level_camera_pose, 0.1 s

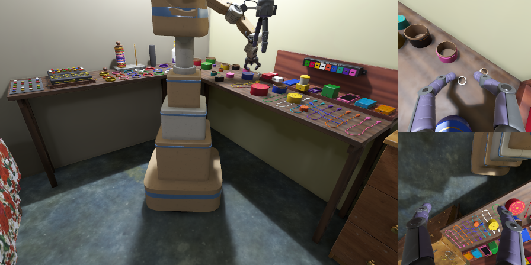R 229 108 875, 0 100 0, 0 0 100, 126, tips 0 -74 146, 0 74 147. L 402 361 1631, 27 67 69, 96 -12 -26, 34, tips 0 26 146, 0 -25 147. Base. Camera 1142, 1 49 87, 100 -3 0
R557527469500600500500500600126t500500500i500500500 L600590658527567569596488474034t500500500i500500500 B500500500

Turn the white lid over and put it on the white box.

L600591658531563571593496463034
